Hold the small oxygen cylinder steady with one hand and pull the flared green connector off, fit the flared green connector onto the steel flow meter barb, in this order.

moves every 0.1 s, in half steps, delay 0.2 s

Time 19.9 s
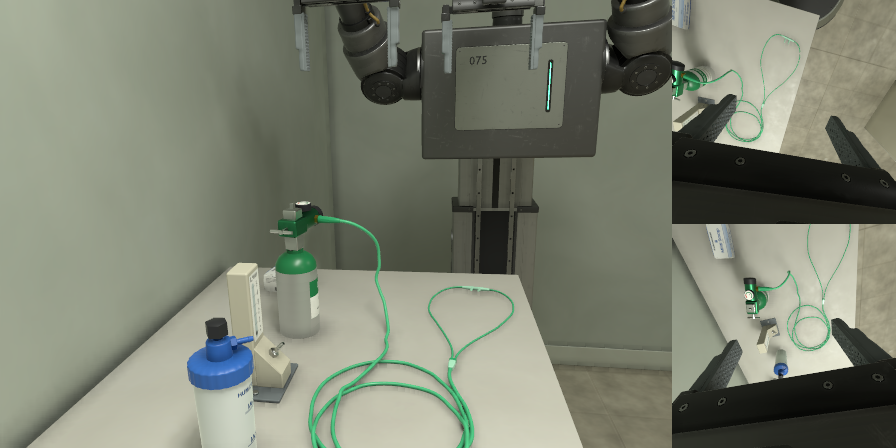C515 R502498437500600500598500481110e490432498 L555501452500600500598500481110e616423487

hold
R500504500 L500504500
R500518500e500518500 L500518500e500518500
R500534500e500534500 L500534500e500536500
R500548500e498546500 L500548500e500546498
R500550500e494546499 L500550500e501544496
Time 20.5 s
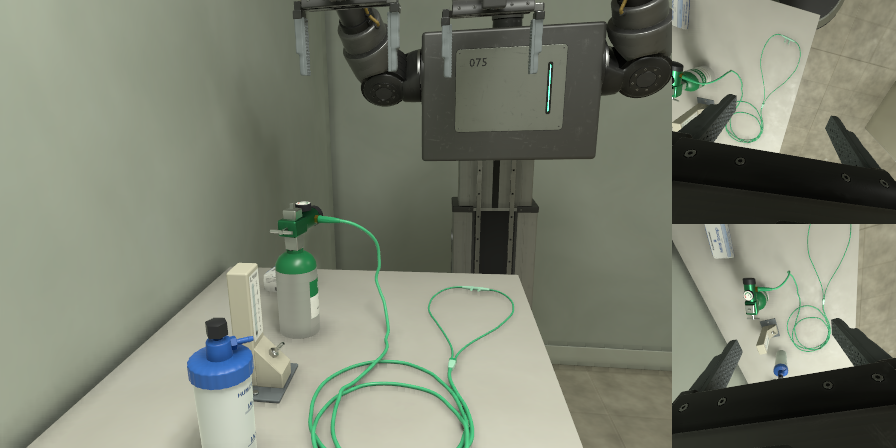C515 R502502437500600500598500481110e490436498 L555505452500600500598500481110e616427487

R500550500e494546499 L502550500e502544498
R500542500e498542500 L500542500e500542500
R502540502e500540500 L500540500e500542500
R502540502e500542500 L500540502e500542500
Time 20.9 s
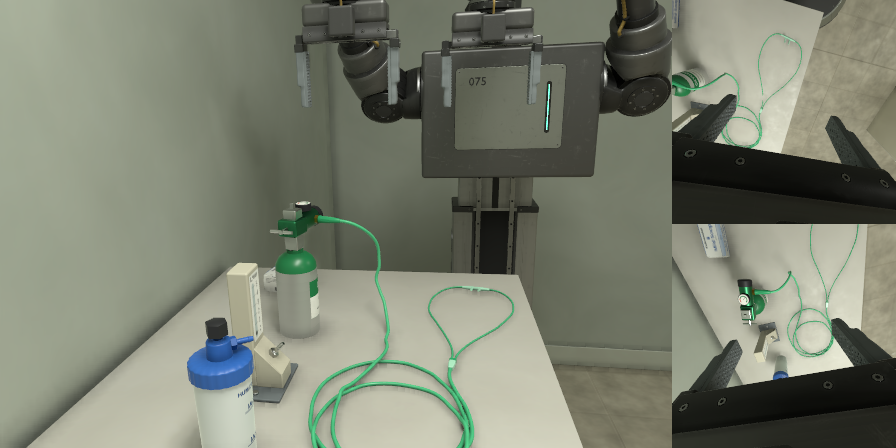C515 R502512437500600500598500481110e489446498 L555515452500600500598500481110e616436486

R500534500e506538501 L502534500e500540504
R500520500e510526503 L500518500e501530508
R500504500e506510501 L500504500
hold
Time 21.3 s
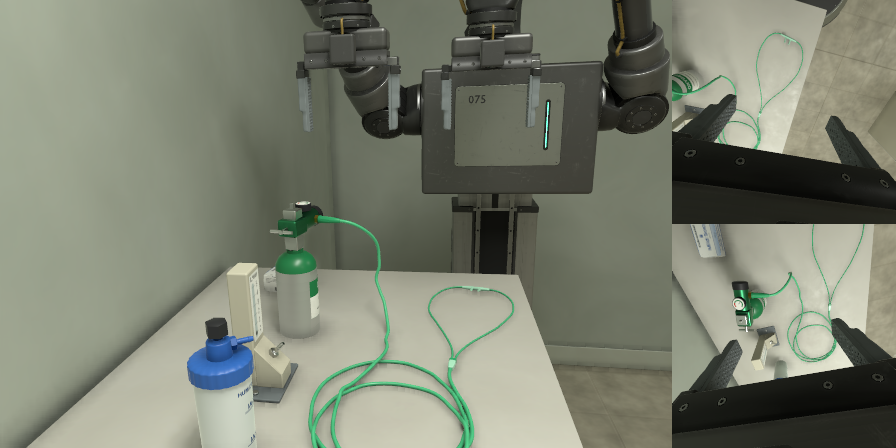C515 R502519437500600500598500481110e490453499 L555522452500600500598500481110e616444487

hold
hold
R500504500500500500460 L498504500
R500512502500496502460 L486518500499492504500
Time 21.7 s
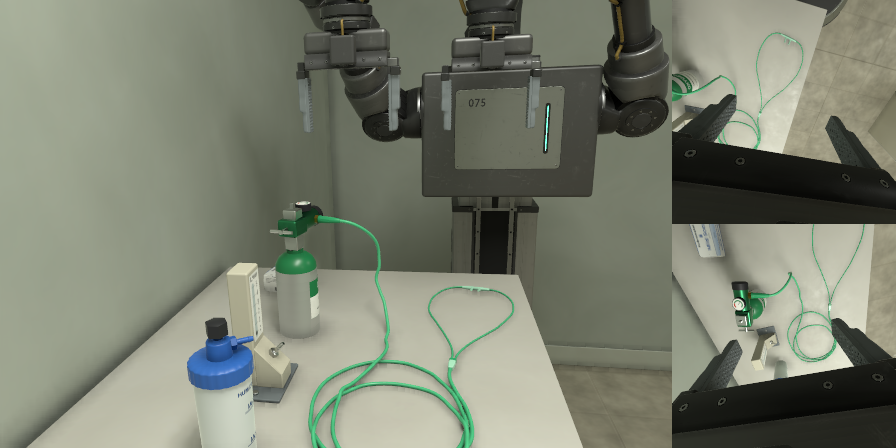C515 R502519437500600500598500481110e490453498 L555522452500600500598500481110e616444487

R499522506501492506460e498500502 L472532501495484509500
R497530506503488508460e503496506 L462546503494478513500
R497534508503486510460e507492505 L456552503492472517500
R499534508503484510469e510492503 L454552506493468521500
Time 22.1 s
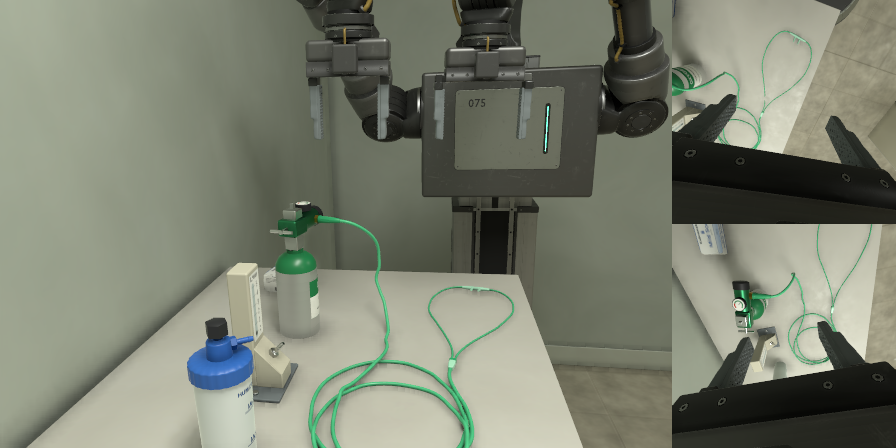C515 R502523438497600501599503486065e490453499 L550528452495600497599505490110e616447483

R501530508503482510500e510496499 L459548507493468521500
R501526506503482510500e509500495 L463544509493470523500
R501524506503484510500 L465542508495470523500
R501522506505484509500 L469538508497470523500
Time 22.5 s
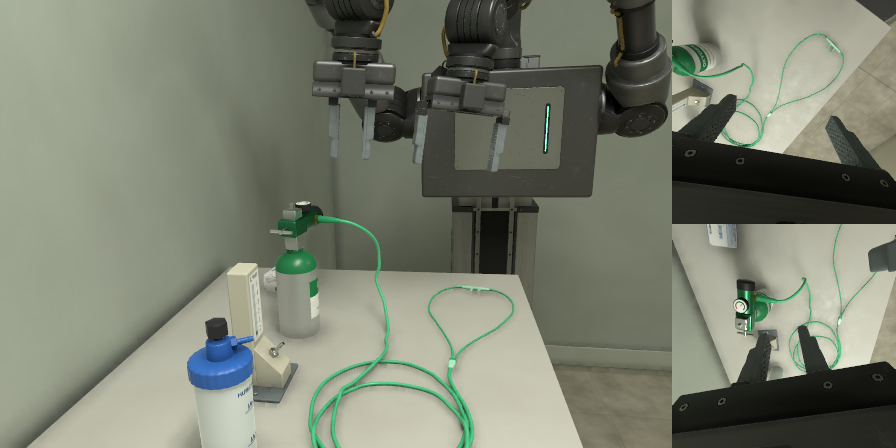C515 R502529439490599502599510497034e492452499 L542537453484598490598517510110e615452477

R501520506505484509500 L469536508497470523500
R500518504505484509500 L471534510497470525500
R500516504505484509500 L473532509499472524500
R500514504505484509500 L475530509501472524500
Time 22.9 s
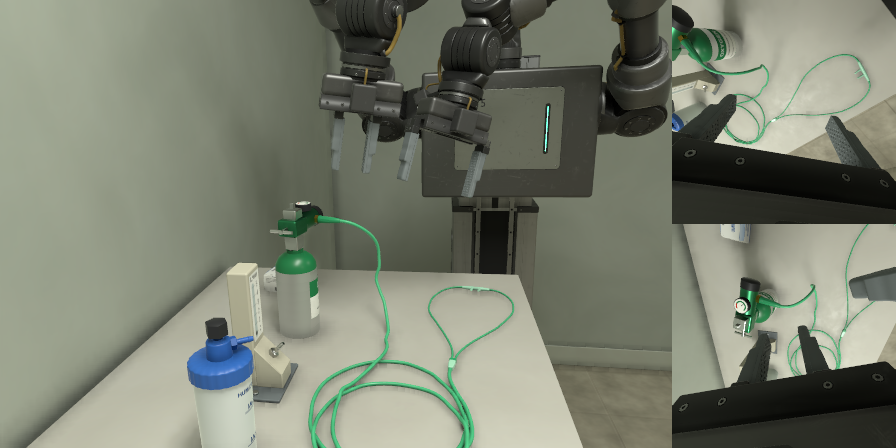C515 R501534440482598504598518511034e495453497 L534547455469593481587536533110e614458471

R502514504507484509500 L475530509501472526500
R500512504507484509500 L477528509501472526500
R500512504507484509500 L477526509503474526500
R502510504507484509500 L477526511503474528500
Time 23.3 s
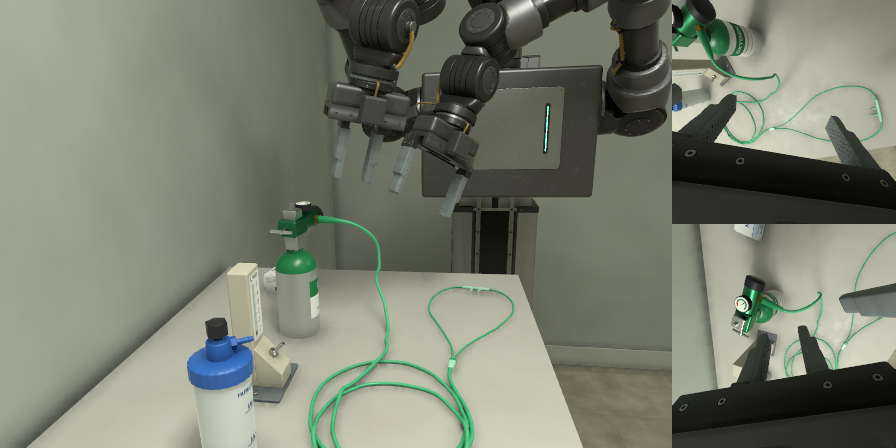C515 R502537441474596506594523523034e499453494 L528553457457586474570550550110e612463467

R502510504507484509500 L477524511503474528500
R502510504507484509500 L479522509505476528500
R500510504507484509500 L479524509508476529500e481526492
R500508502507484509500 L479522509508476529500e477528495
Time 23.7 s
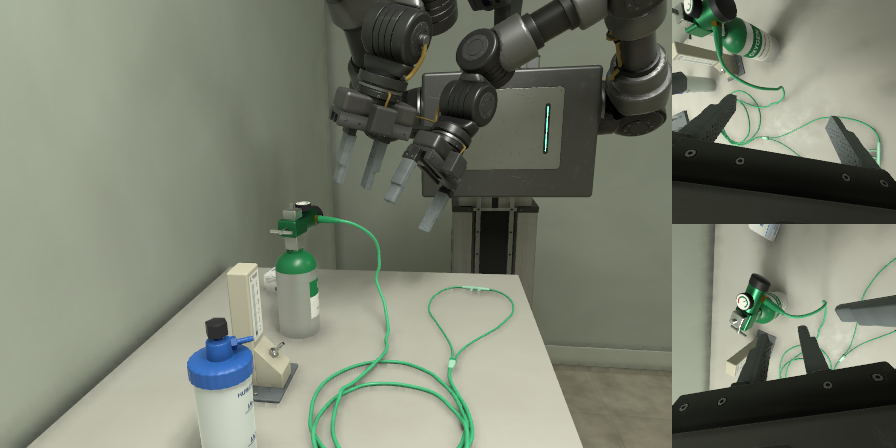C515 R502540442467594508589528536034e503453492 L524558459446578467548560564110e609469464

R502508502509486509500 L481520508508478529500
R502508502509486509500 L481520508508480529500
R502508502509484509500 L481520508508480529500
R500506502509484509500 L479518509510480531500e481558478
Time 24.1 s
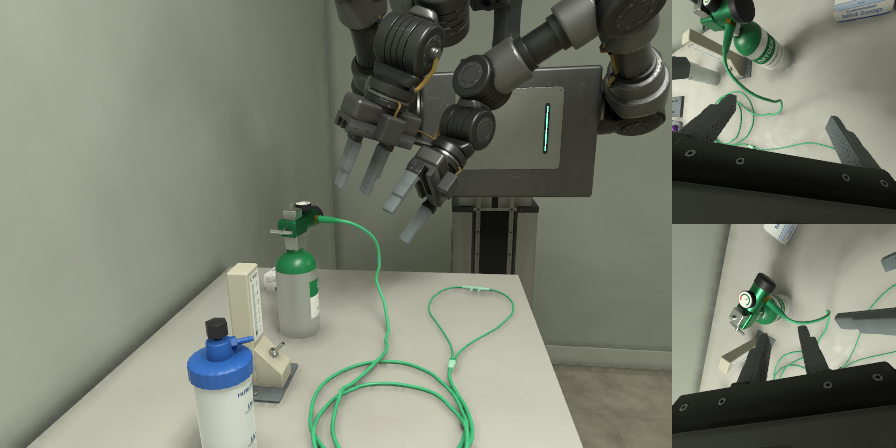C515 R502542442460591510582531547034e508454490 L519563461436567462523564573110e605476462

R500506504509486509500 L479516509510482531500e488570469
R502506502509486509500 L481518506512482531500e494582467
R502506502511486509500 L480518504512482531500e498598464
R500504502511486509500 L480516504512484533500e502600466
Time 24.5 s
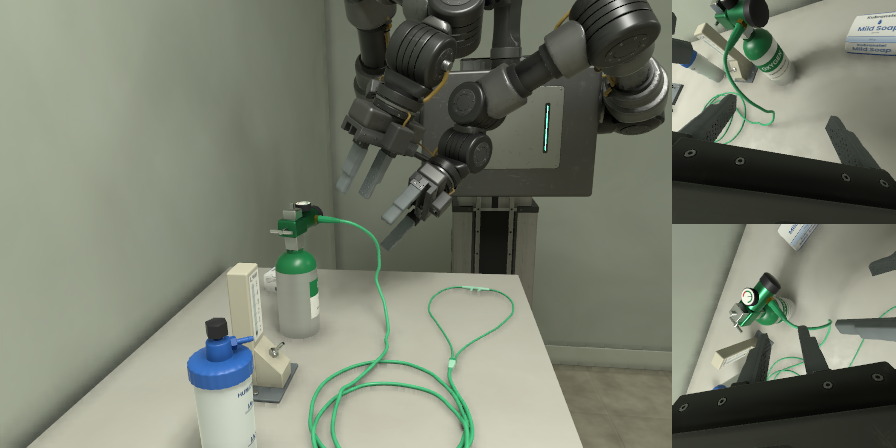C515 R502543443453588511574533558034e514455488 L515566462428555457498560580110e602490457

R500504502511486509500 L479514507512486533500e508596471
R500506502511486509500 L479514507512486533500e511592478
R500504502511486509500 L478514505514486533500
R498504502511486509500 L478514503514488535500
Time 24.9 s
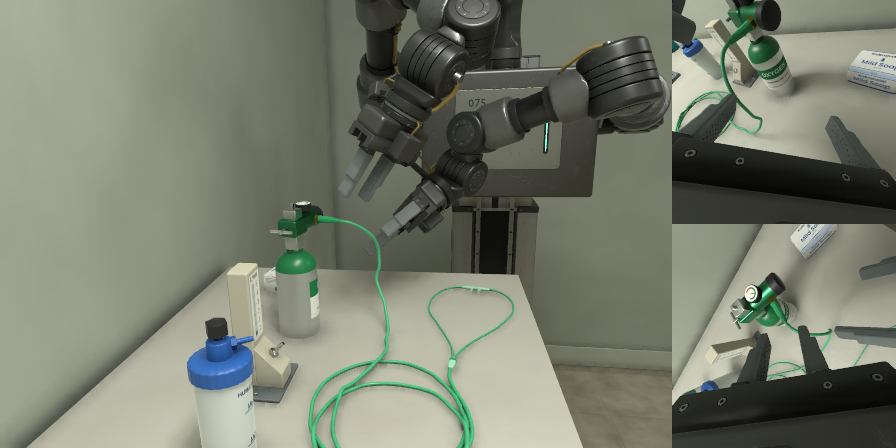C515 R502544443446583513566532568034e519456486 L510570463422541453475549583110e603510450

R498504502511486507500 L476512503514490535500e487506508
R498504502511486507500 L476510503514492535500e480496515
R498504502511488509500 L476510501514494533500e463490527
R498506502511490509500 L476508499514496531500e460492531
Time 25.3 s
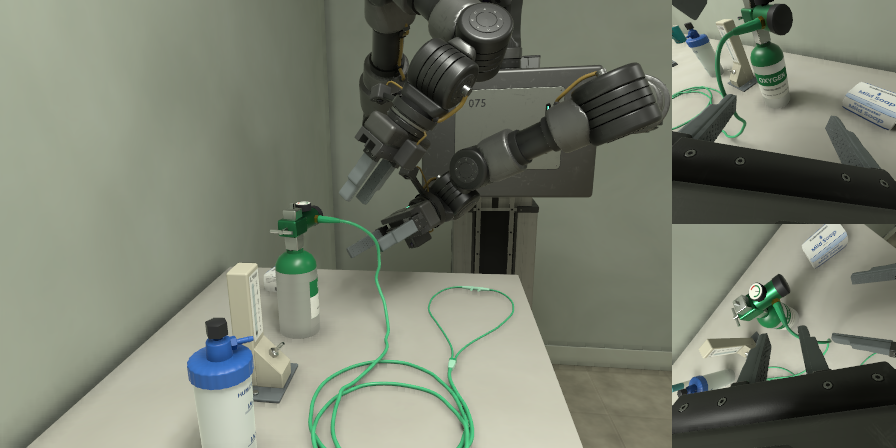C515 R502545443441580513558530576034e523457485 L506572464418529450460534585110e602515451

R498506502511490507500e511514489 L474506499514496529500e470530520
R496504502511488507500 L471506495514496531500e487584508
R494506501513488506500e508516487 L467506490514498533500e497616508
R494506501513490506500 L462504485512498529500e501610512
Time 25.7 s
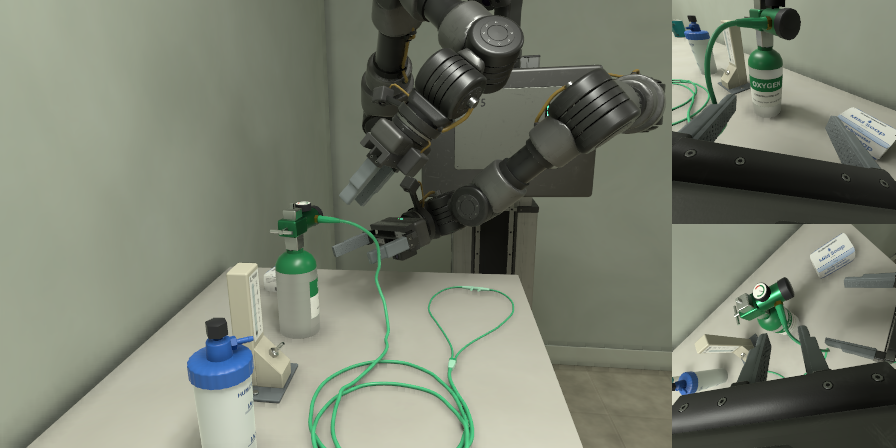C515 R501546444435575515548526584034e528460482 L499574463416514448450512585110e595523455

R494508503511492507500e502516488 L458504483506500519500e504584514
R493508505507494505500 L462504485e505560509
R492508503 L474502487e508538503
R494506501 L485502490e506522501
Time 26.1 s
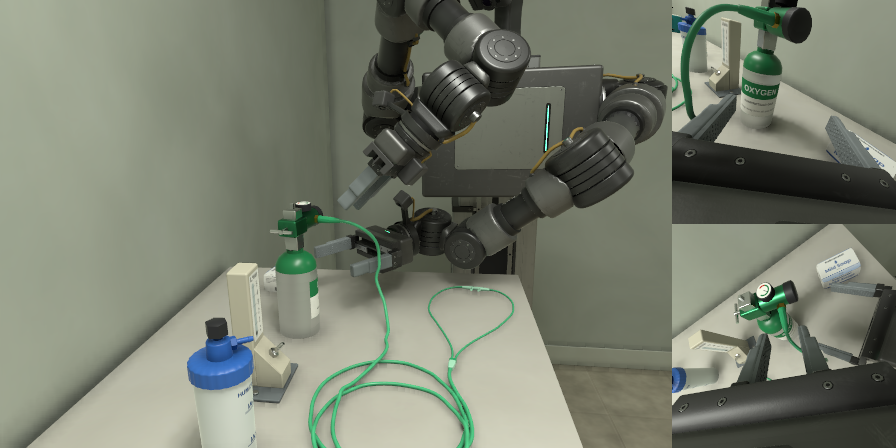C515 R500548444431570516542521588034e528463480 L491576460415505448448500585110e597542457

R498502500 L495500495500500500500
hold
L500498502
hold
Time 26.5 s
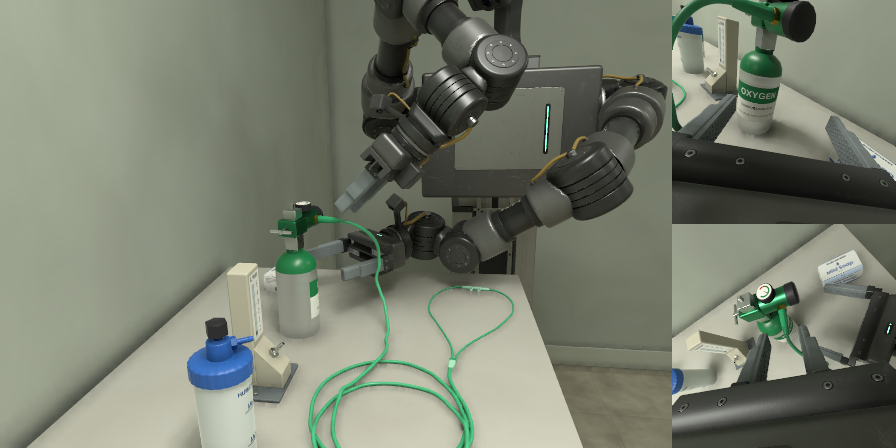C515 R499549444431570516542521589034e528464480 L489576458415505448448500585110e597544457

hold
L498498480e511512495
L493496459e525528491
L480496440e528542495
L470496433e514534502
